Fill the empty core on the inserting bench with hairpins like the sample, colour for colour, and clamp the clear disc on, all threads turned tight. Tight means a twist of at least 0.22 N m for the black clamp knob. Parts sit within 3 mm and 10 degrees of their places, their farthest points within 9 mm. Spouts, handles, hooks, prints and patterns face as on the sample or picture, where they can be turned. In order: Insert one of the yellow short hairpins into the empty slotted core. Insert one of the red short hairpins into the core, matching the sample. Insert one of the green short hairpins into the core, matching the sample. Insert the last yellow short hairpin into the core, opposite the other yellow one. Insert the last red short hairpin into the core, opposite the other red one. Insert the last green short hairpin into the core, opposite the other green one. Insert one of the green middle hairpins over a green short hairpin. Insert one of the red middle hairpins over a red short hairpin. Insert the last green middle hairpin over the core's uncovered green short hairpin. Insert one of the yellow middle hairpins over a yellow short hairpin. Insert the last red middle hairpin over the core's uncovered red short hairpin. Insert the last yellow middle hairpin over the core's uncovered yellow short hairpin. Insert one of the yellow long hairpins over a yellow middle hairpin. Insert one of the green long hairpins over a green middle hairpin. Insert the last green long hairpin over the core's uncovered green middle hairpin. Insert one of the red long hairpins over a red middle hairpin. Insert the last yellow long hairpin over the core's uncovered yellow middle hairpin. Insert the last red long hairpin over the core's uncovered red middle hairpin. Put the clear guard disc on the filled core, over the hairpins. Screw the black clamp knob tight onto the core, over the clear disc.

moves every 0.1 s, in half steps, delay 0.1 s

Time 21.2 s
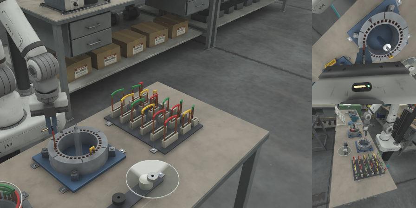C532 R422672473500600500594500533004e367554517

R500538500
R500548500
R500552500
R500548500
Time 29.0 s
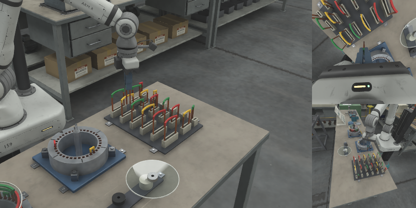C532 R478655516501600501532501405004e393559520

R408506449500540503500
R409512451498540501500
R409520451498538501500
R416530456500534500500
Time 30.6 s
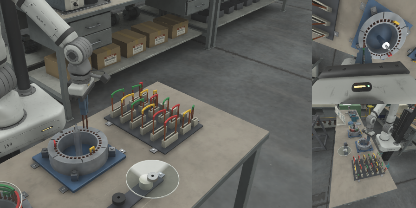C532 R444670497501600502481502402004e374554518

R500522500
R500528500
R500536500
R500548500
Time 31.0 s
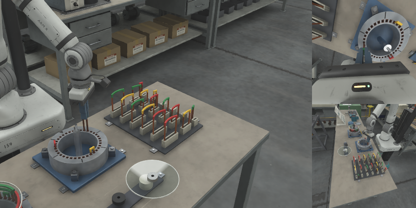C532 R444674497501600501482501402004e377555517

R500554500
R500550500
R500538500
R500524500
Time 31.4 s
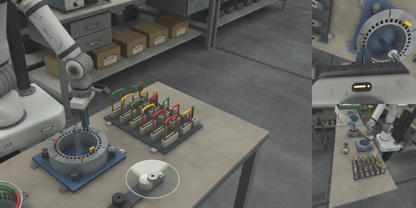C532 R444683497501600501482501402004e384556515

hold
hold
R498508501500500500515
hold
hold
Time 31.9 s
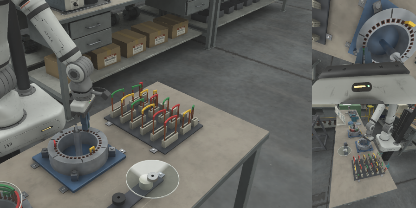C532 R444685497501600501482501402004e385557515

hold
hold
hold
R502498499
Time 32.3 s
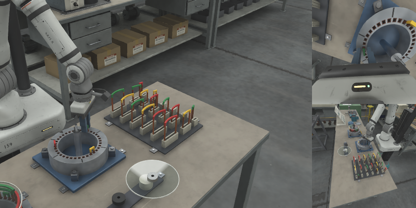C532 R444686497501600501482501402019e386557514

R502488499
R501474502
R508456509
R517448520500496500500
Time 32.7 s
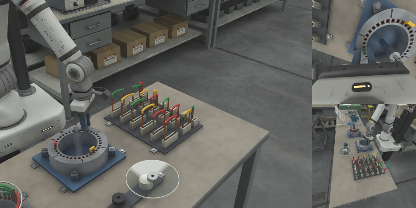C532 R444684497501600501482501402019e384556515

R539452540500488500500
R557464562500480500500
R571476576500474500500
R574484579500472500500
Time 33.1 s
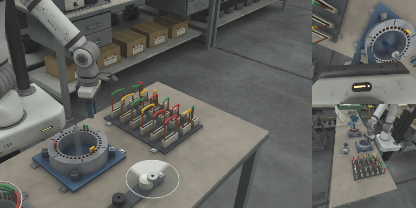C532 R451674505502600501489501401019e382556518

R574488579500472500500
R575492581500472500500
R575494581500472500500
R574496579500472500500
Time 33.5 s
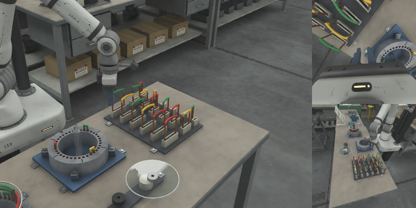C532 R466671521501600500509500400019e391558522

R574496579502472499500
R574496579502472499500
R574498579502472499500
R574500579500472500500
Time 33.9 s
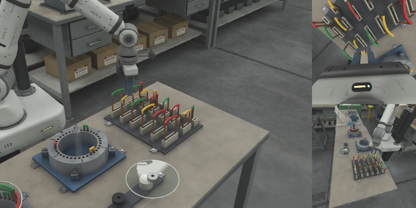C532 R482670537501600500529500404019e403563528

R575502581500472500500
R574506579500472500500
R567516571500476500500
R557522562502480499500
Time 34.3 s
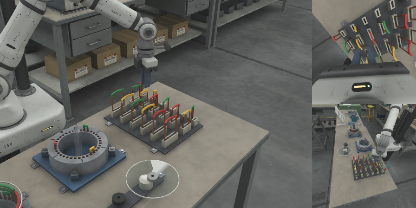C532 R497670553500600500548500412019e416571535

R537526542502488499500
R521522522
R508514506
hold
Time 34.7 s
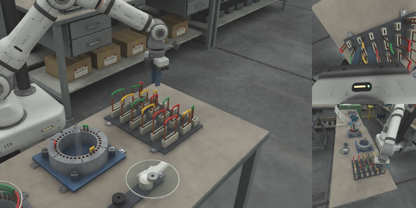C532 R506675563500600500556500417019e425578540

hold
R499498498500498500500
R500500500
R500500500500500500500
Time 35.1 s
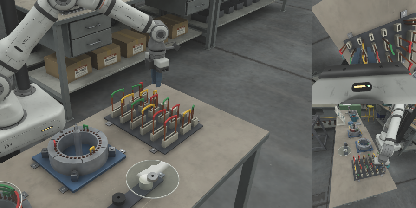C532 R506676563500600500556500417019e425579541

R498502501
R498508501500498500500
R498518501500496500500
R496530501500494500500
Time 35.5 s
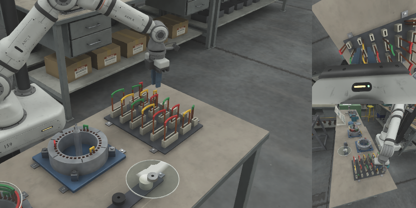C532 R506677563501600500557500418019e425579541

R496538501500494500500
R496536501
R500526500500498500481
R500514500
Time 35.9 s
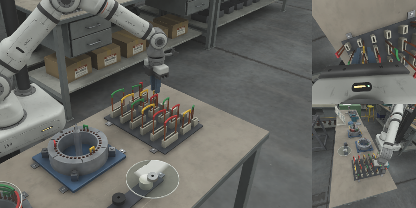C532 R505684563500600500560500420019e427581541

R500506500
hold
R500502500
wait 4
R500488500
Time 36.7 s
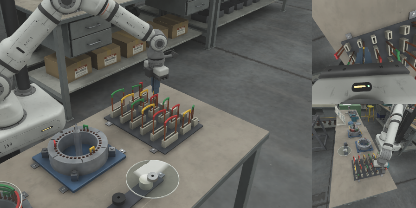C532 R505685563500600501560500420004e428581542

R500470500
R500438500
R499410498
R495394494
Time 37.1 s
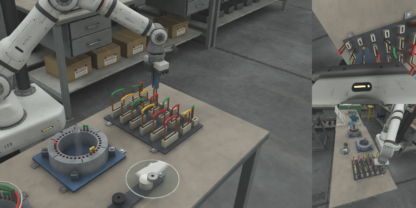C532 R505677563500600500560500420004e426579541

R486394486
R462412467500498500500
R438436445500494500500
R421460428500492500500
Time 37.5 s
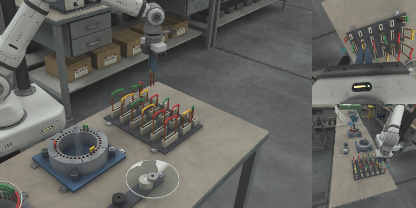C532 R500657559501600501561500421004e417572537

R416478421501494502500
R415492423500494503500
R415498423498494501500
R413502421498492501500
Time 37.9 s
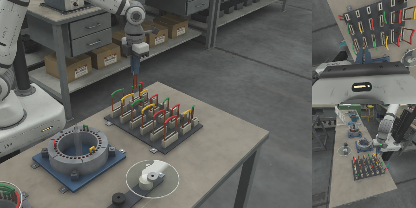C532 R485653545501600501564501423004e400562529

R415506420498492501500
R415508420498494501500
R415508423500494500500
R413506421501494502500
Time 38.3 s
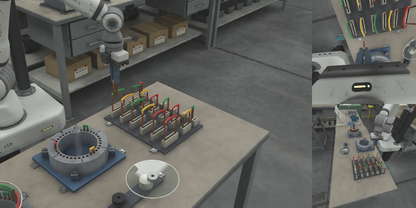C532 R465655527501600501568500427004e384556524

R413506421500492503500
R416508421498492501500
R416510421498494501500
R415514420498494501500
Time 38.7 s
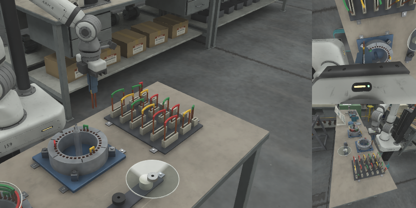C532 R448657511501600501572501431004e369554521

R416518421498494501500
R421524428498494501500
R432530437498494501500
R454532455
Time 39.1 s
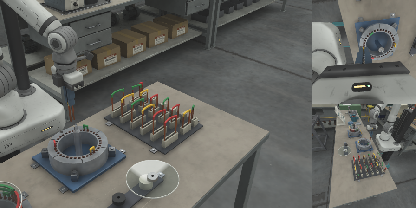C532 R431661496500600501575501434004e358553523

R477528475
R492518491
hold
hold
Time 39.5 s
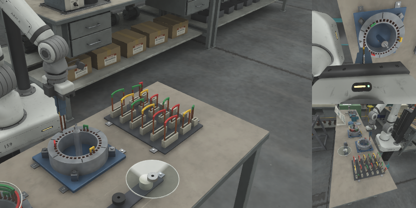C532 R426666491500600501576501435004e358553523

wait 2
R500510500
R500520500
R502524499
R500524500
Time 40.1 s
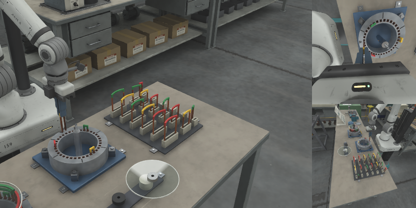C532 R426668491500600501576501435004e360553522

R500522500
R500522500499498498500
R500528500
R501536502500500500500
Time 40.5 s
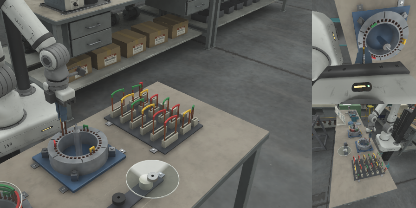C532 R426672491500600500576500435004e363553521

R501546502
R500552500
R500548500
R500538500
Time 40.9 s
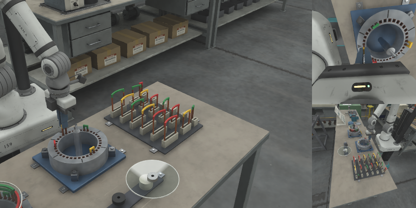C532 R426680491500600500576500435004e370554518

hold
R500510500
hold
hold
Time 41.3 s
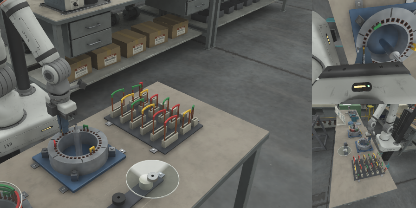C532 R426684491500600500576500435004e373554516

R501510502500500500515
hold
hold
hold
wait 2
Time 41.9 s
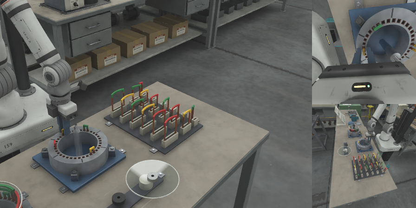C532 R426686491500600500576500435019e375555516

R500490500
R500480500
R506462510
R519442526500502500500
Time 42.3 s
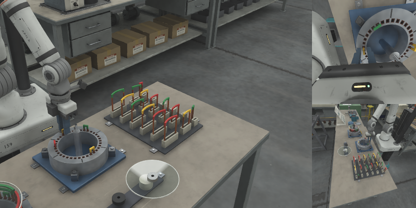C532 R426684491500600500576500435019e373554517

R535438549
R549450568500504500500
R561468582
R566480588500504500500
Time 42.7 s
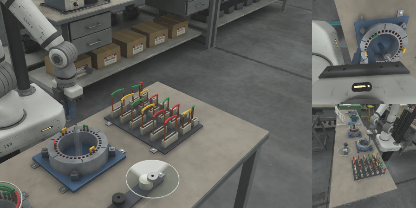C532 R432673500500600500575500434019e366554521

R566490591502504499500
R567496593502504499500
R567502593502504499500
R567504593502504499500
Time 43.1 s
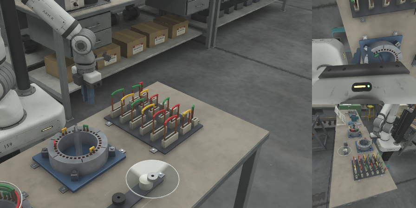C532 R446669518500600500573500432019e373554522

R566506591502504499500
R566506591503504500500
R567508593501504502500
R567506593500504500500
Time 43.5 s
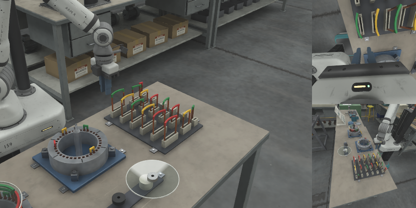C532 R459670537500600500571500430019e386557526

R567506593502504499500
R566506591502504499500
R564508590502504499500
R566510591502504499500
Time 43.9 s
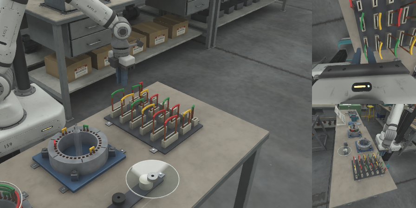C532 R473671556500600500569500428019e399562534

R563512588502504499500
R560514581502504499500
R547516565
R530516542
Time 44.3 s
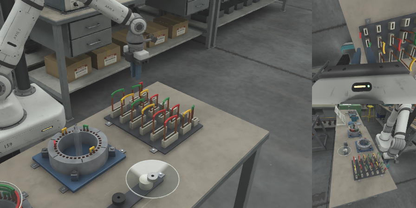C532 R486673574500600500567500426019e411570543

R515514521
hold
hold
hold
